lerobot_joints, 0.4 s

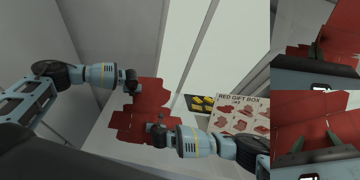R joints 74 20 -104 105 9 -77 97, 468 -25 18, 73 9 -67, 12 -99 0, 78. L joints 106 28 -106 91 71 -69 76, 571 146 149, 38 4 -92, 12 -99 0, 3. Torso joints 500. Base. Head 14 40. Camera 117 21 595, 74 18 -65, 24 -97 0
{"right_j1.pos": 73.9, "right_j2.pos": 20.1, "right_j3.pos": -103.5, "right_j4.pos": 104.9, "right_j5.pos": 8.8, "right_j6.pos": -77.2, "right_j7.pos": 96.9, "right_grip.pos": 71, "left_j1.pos": 105.7, "left_j2.pos": 28.3, "left_j3.pos": -106.3, "left_j4.pos": 90.9, "left_j5.pos": 71.0, "left_j6.pos": -68.5, "left_j7.pos": 75.8, "left_grip.pos": 3, "t1.pos": 500.5, "forward.pos": 0.0, "left.pos": 0.0, "turn_left.pos": 0.0, "pan.pos": 14.1, "tilt.pos": 40.4}

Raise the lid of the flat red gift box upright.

{"right_j1.pos": 73.6, "right_j2.pos": 19.6, "right_j3.pos": -104.1, "right_j4.pos": 103.2, "right_j5.pos": 10.3, "right_j6.pos": -76.6, "right_j7.pos": 95.9, "right_grip.pos": 71, "left_j1.pos": 104.7, "left_j2.pos": 24.8, "left_j3.pos": -105.1, "left_j4.pos": 79.6, "left_j5.pos": 79.0, "left_j6.pos": -69.1, "left_j7.pos": 65.7, "left_grip.pos": 17, "t1.pos": 499.7, "forward.pos": 0.0, "left.pos": 0.1, "turn_left.pos": 0.0, "pan.pos": 14.1, "tilt.pos": 40.4}
